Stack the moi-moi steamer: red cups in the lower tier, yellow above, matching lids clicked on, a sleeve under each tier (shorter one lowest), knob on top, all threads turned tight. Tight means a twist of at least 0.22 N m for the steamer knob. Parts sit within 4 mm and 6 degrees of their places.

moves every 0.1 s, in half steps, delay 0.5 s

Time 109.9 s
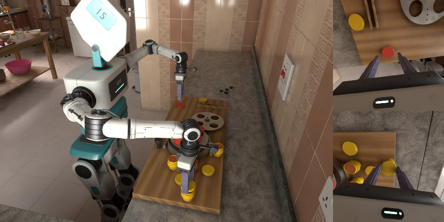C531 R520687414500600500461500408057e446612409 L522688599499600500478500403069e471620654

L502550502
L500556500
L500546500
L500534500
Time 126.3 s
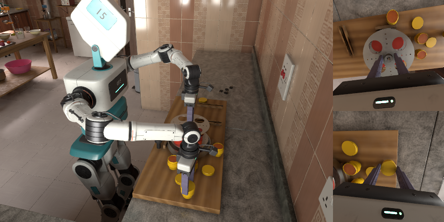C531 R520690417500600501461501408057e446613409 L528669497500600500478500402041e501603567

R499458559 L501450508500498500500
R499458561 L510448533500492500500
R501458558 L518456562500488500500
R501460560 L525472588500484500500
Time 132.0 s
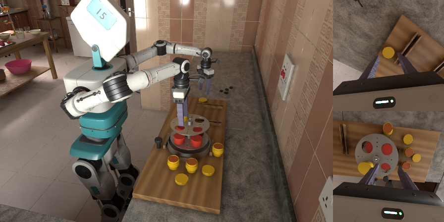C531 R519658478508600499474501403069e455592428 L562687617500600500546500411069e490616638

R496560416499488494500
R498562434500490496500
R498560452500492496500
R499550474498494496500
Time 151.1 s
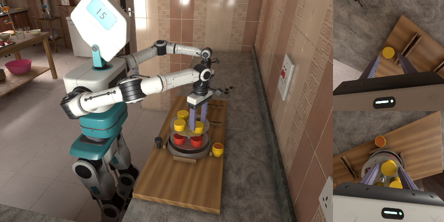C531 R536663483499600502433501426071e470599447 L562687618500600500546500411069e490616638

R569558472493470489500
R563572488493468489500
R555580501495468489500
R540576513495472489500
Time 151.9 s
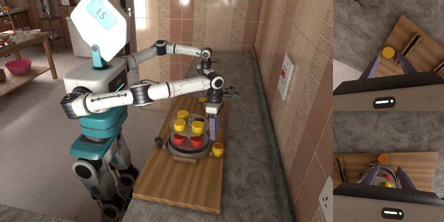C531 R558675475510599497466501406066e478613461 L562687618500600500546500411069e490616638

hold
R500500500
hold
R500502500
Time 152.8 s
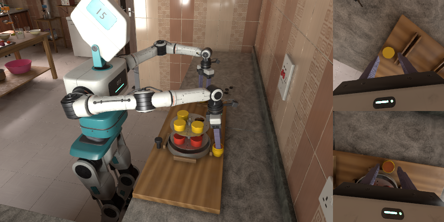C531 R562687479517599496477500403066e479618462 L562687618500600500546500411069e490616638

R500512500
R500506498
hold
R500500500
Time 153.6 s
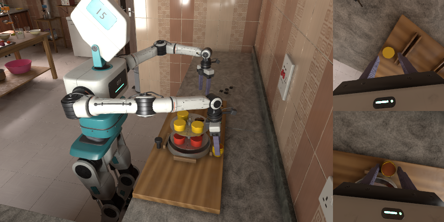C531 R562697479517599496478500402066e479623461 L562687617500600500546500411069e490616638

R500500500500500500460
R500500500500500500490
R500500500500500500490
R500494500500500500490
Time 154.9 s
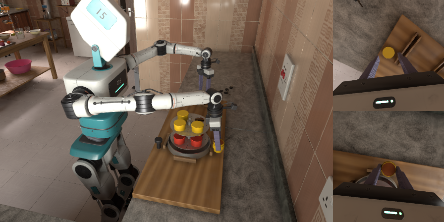C531 R562686479517598496478500402054e478618461 L562687618500600500546500411069e490616638

R463428543
R456440552
R449458559
R443478563
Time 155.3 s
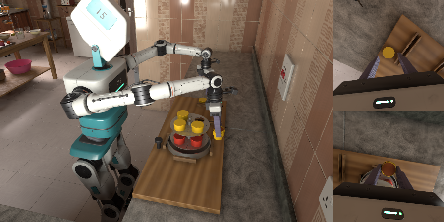C531 R560667482517598496478500402054e476608463 L562687618500600500546500411069e490616638

R451500558
R461518547
R474526531502500502500
R486524516
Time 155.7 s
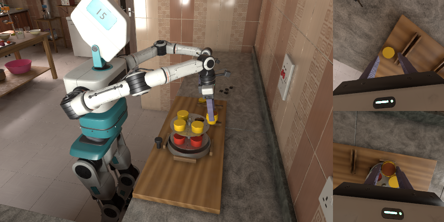C531 R550654493518598496478500402054e472597461 L562687618500600500546500411069e490616638

R495514507
hold
R500500500
hold
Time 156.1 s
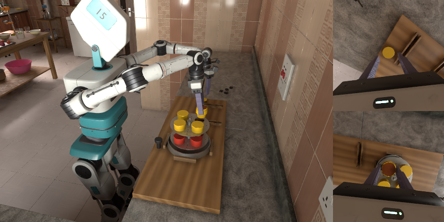C531 R541656503517598496478500402054e470594460 L562687618500600500546500411069e490616638

R500504500 L500502500
R500518500 L498518500
R502534500 L496536500
R502540500 L498552500
R500534500 L500558500e504510498
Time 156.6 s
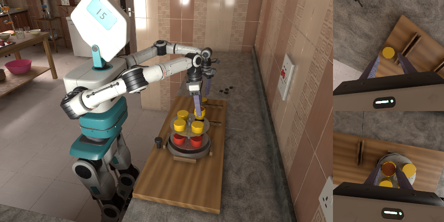C531 R541658504517598497478500402054e471594459 L562687618500600500546500411069e490616638

R500522500 L500550500e504510498
R500514498498500500514 L500534498
L500522500
L500512500
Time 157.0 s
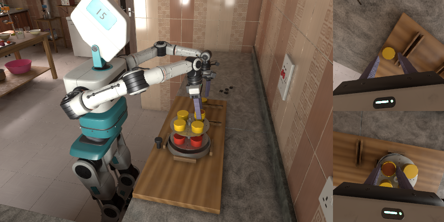C531 R541665504517599497478500402054e472597458 L562694618500600500546500411069e490619638

L500506500
hold
L500500500
L500498500500502500460
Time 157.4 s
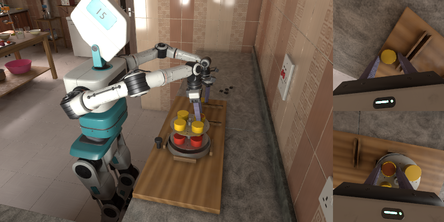C531 R541668504517598496478499402067e472598458 L562703618500600500546500411069e491621638

L500498500500500500460
L500500500500500500460
L500500500500500500460
L500500500500500500490
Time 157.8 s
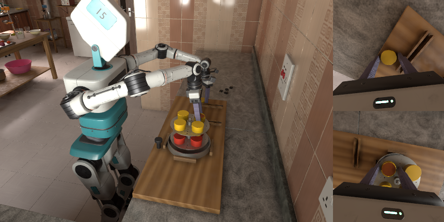C531 R541668504517598496478500402068e472598458 L562703618500600500546500411069e491622638

L500500500500500500490
L500500500500500500490
R500496500
R500490500
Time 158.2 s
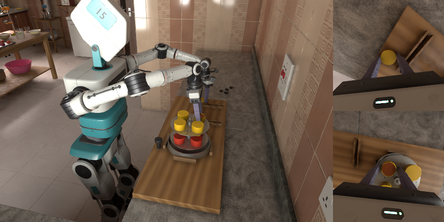C531 R541668504517598496478500402068e472598458 L562703617500600500545500411057e491622638

R498480500
R496472500500498502500
R490464497500496502500 L500492500
R481460496500494502500 L500482498
R469460494502492504500 L496468486
R459466491502492504500e479472474 L494458470
R450474488500492504500 L490452449
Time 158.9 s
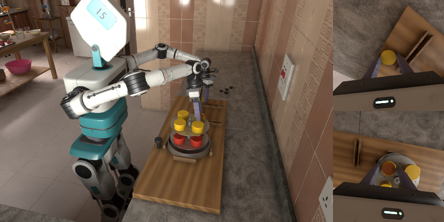C531 R541665504517599496478500402068e472597459 L562703617500600500546500411057e491622638

R446482488501492506500 L487446429
R444490487501494506500 L484446415
R444496487500494504500 L483448407e515468472
R444502487500492504500 L483450405e518468466
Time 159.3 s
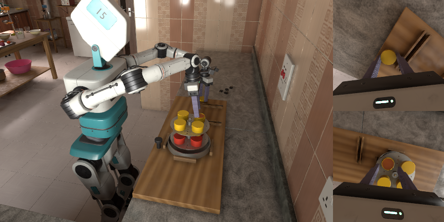C531 R535657503515599498483500401068e468591454 L561698615500600500546500411057e490619638

R444508489501492506483 L480452404e520472461
R444514489499494506500 L480456404e519472457
R446518488499492506500 L482456401
R448522488501492506500 L482458401
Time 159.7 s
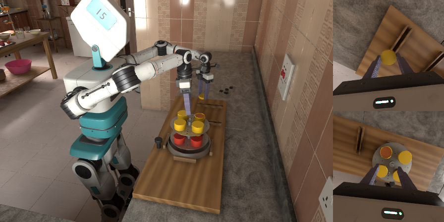C531 R523653500512599499489500401068e463587445 L558687599500600501546500411057e493613634

R450528488501494506500 L482460399
R452532490500492504500 L482462399
R455536491500492504500 L482464399
R459540491501494506500e492508481 L482464397e511474426
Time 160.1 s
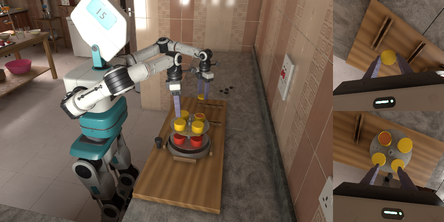C531 R511655498509600499495500400068e458587438 L554676578500600501546501411057e497607624

R463544490499492506500 L480466398
R467546492498492504500 L482468397
R473550493500492504500 L482472397
R479552494500492504500 L481478395
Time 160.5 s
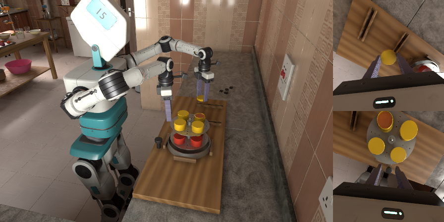C531 R500662495507600500501500400051e455589431 L550667555500600501546501411057e501602610

R483554496500494504500 L481482395
R488548499500494504500 L483490407
R494540499 L485498423
R498530500500498502500e506508503 L489508445
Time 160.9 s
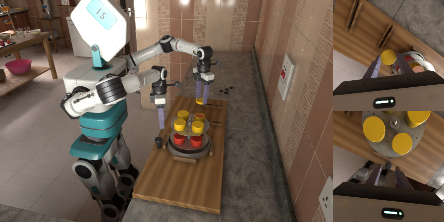C531 R492672493503600500506500400051e455592428 L546660533500600501546501411057e503598591

R498520500 L494512464
R498510500 L498508482
hold
hold
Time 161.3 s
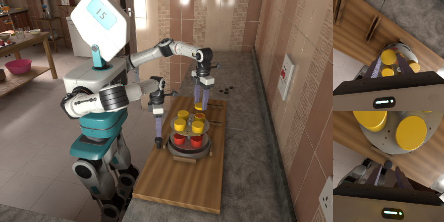C531 R489683493500600500511500401051e458597427 L541656511499600501546501411057e501599572

hold
hold
L502500500
L504502500502500502500
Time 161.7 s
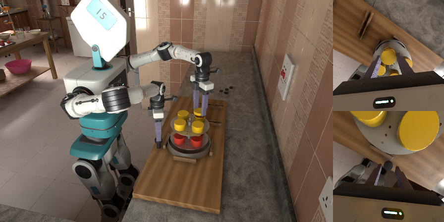C531 R489687493499600500512500401051e458598427 L540658504500600500546500411057e501600567

L504510500
L502518500
L502520500
L502520500
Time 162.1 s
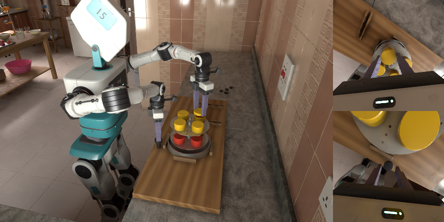C531 R489687493500600500512500401051e458598427 L540658504500600500546500411057e501600567

L500522502497500504500
L500526502493500507500
L502526502e508510513
L500528500e503506506
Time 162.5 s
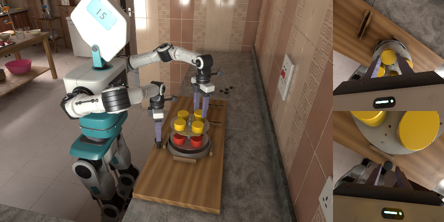C531 R489687493500600500512500401051e458598427 L541661504499600501545502411057e501602566

L500530500e502506502
L500524500
L500510500
L500496500
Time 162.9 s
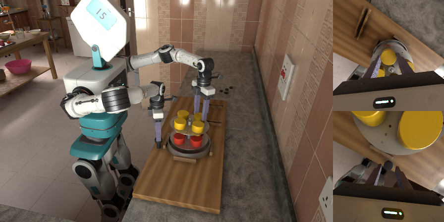C531 R488686493500600500512500401051e458598427 L541665504496600497546499411057e502604568

L498488500502500500500
L498482500502500498500
L498480500503500496500
L498480500503500494500
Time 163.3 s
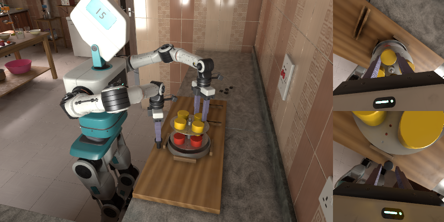C531 R488687493500600500512500401051e458598427 L541666504496600497546499411057e502604568

L500486500
hold
L500498500
hold
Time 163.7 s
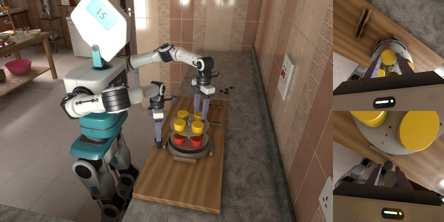C531 R489687493500600500512500401051e458598427 L541662504498600499546500411057e501602568

R500502500 L498500500
R500514500498498500500 L498510500502500496500
R502528500 L498518500503500494500
R502532500 L498516498
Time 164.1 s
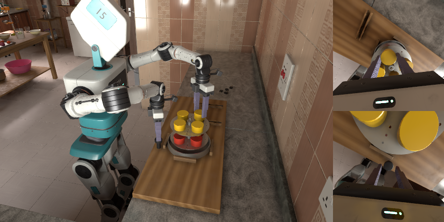C531 R489687493500600500512500401051e458598427 L541661504500600500546500411057e501601568

R500528500 L500510498500500500514
R500518500 L500504500500500500500
R500510500
hold
hold
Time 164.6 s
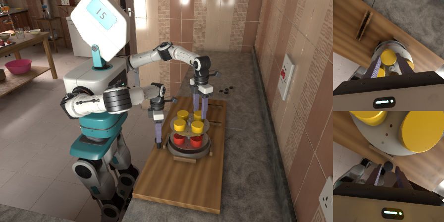C531 R489691493499600499513500401051e460600428 L540663504503600501546500411057e501601568

R500500500500500500460
R500500500500500500460
R500500500500500500460
R500500500500500500460
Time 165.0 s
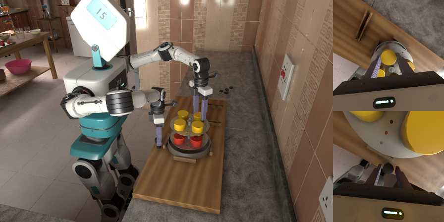C531 R489694493499600500513500401051e461601428 L541664504503600501546500411060e501601569

hold
hold
hold
L500494500
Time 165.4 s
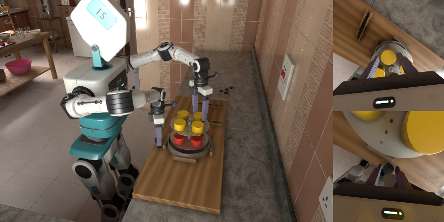C531 R489694493499600500513500401039e461601428 L541664504503600501546500411071e501601569

L500484500
L500470500
R500498500 L499460506
R500492500 L494458531
R500482500 L489464560
R500466502 L483476579
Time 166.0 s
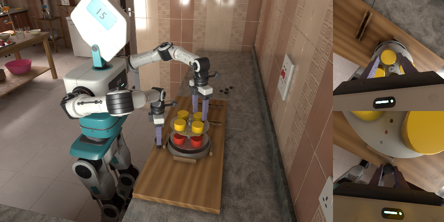C531 R489694493499600500513500401038e461601428 L541662504503600501546500411071e501600568

R502450502 L480486587
R506430501e482468500 L480494589e493484593
R510416503e480462504 L480500589
R518406502e483464508 L481504591
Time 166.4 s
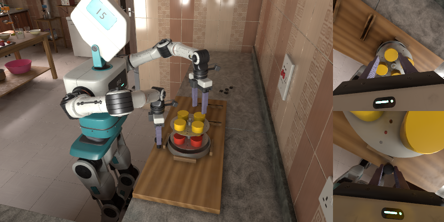C531 R489692493499600500513500401038e460601428 L539654511503600501546500411071e501596575

R527404503e490466513 L483508591
R537406504e496470521 L483510591
R549410506e504474530 L481512591
R561420507e513482539 L480516589
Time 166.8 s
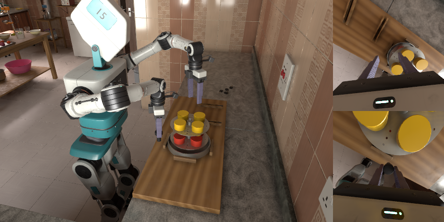C531 R490678493500600500513500401038e457594428 L535652530503600501546499411071e499592597

R573430507e522488548 L482518589
R586448508500500498500e531496557 L482522587
R592468509e536506564 L482524585
R586492508e535516560 L485526574
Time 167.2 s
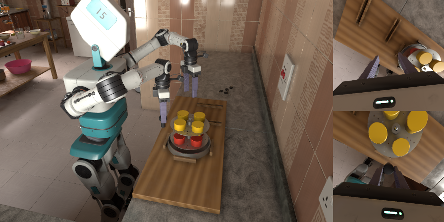C531 R498656494499600500513500401038e456588432 L531654551503600501546499411071e495594617

R573512505e532522551 L487528560
R551524502 L491524539
R528526501 L495518525
R514518498 L497510512
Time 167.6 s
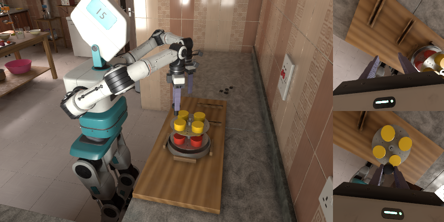C531 R516644496499600500513500401038e462587445 L527659570503600501546499411071e487600634

hold
R500502500
hold
hold
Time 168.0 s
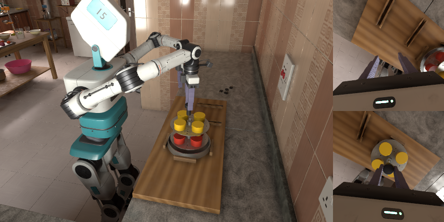C531 R527648497499600500513500401038e468591453 L525664580503600501546500411071e482605642

R500506500
R500514500
R502518500
R502518500
R500516500
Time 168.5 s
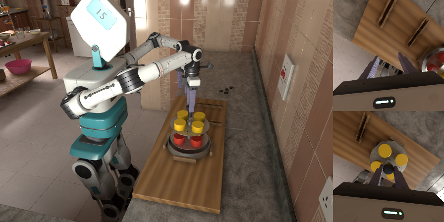C531 R528649497500600500513500401038e468592453 L525665580503600501546500411071e482605642

R500512500
R500510500
R500508500
hold
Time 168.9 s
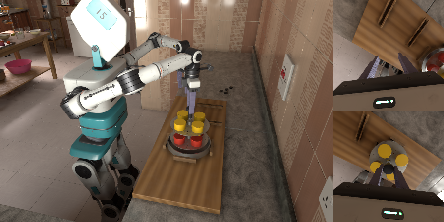C531 R528652497500600500513500401038e468593452 L525665580503600501546500411071e482605642

hold
R500506500500546500500
R500506500500592500500e495484505
R500506500500606500500
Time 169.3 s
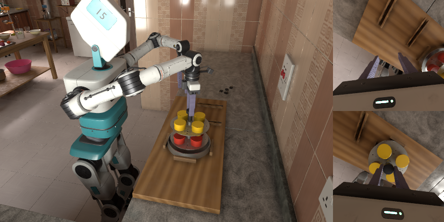C531 R528654496500600500513500401038e469594451 L525664580503600501546500411071e482605642

R500506502500608498500
R500506502500610498500 L502502500
R500506502500610500500e491484511
R500506502500608500500
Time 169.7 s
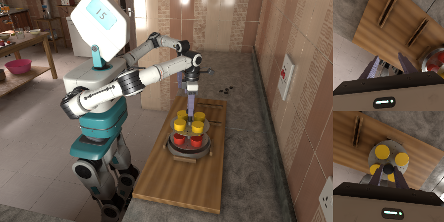C531 R528654496500600500479500402038e468592452 L525664580503600501546500411071e482605642

R500506502500608500500
R500506502500610498500
R500506502500610498500e490480513
R500506502500608498500 L500500500
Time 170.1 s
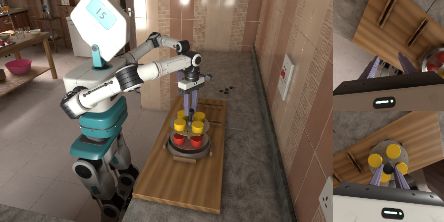C531 R528654496500600499414500449038e467589454 L525665580503600501546500411071e482605642

R502506502500608498500
R502506502500610498500
R502506502500610498500
R502506502500608498500e495490507
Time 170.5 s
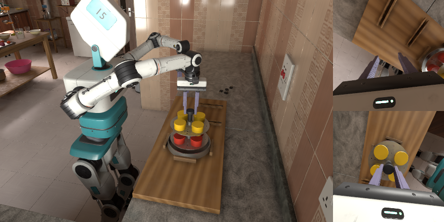C531 R528654496499600499404500529038e465585457 L525665580503600501546500411071e482605642

R502506502498608498500e500498500
R502506502498610498500e502502498
R502506500498610500500
R502506500498608500500e498500504
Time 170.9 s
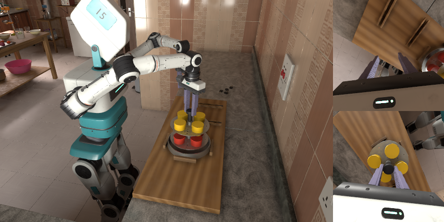C531 R528654496499600500457500590038e463582459 L525665580503600501546500411071e482605642

R502506500498608500500
R502506500498610500500e502502502
R502506500498610500500
R502506500500610500500e502504500
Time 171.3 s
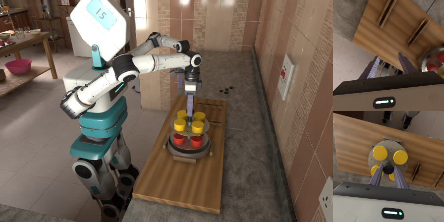C531 R528654496500600500537500593038e463582459 L525665580503600501546500411071e482605642

R502506500500608500500e503508496
R502506500500608500500
R500506500500602500500e497494508
R500506500500564500500
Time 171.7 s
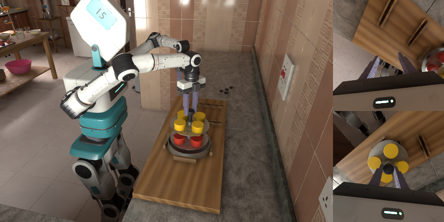C531 R528654496500600500593500536038e463581460 L525664580503600501546500411071e482605642

R500506500500522500500
R500506500500504500500
hold
hold
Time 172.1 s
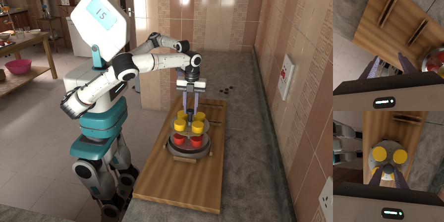C531 R528655496500600500591500458038e463581460 L525665580503600501546500411071e482605642

R500502500
R500502500500500500515
hold
R500500500
hold
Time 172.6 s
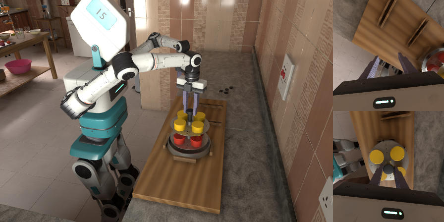C531 R528655496500600500586500449038e462581461 L525665580503600501546500411071e482605642

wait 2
R500500500500494500500
R500500500500456500500
R500500500500416500500
R500502500500398500500
R502500500500394500500
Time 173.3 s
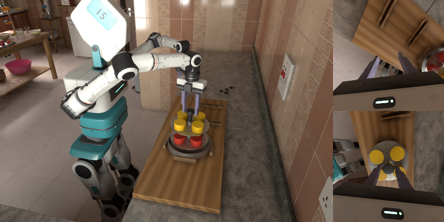C531 R528655496500600500586500449053e462581461 L525665580503600501546500411071e482605642

R500500500498394500500
R500500500500396500500
R500502500500396502500
R500500500500394500500e507512491
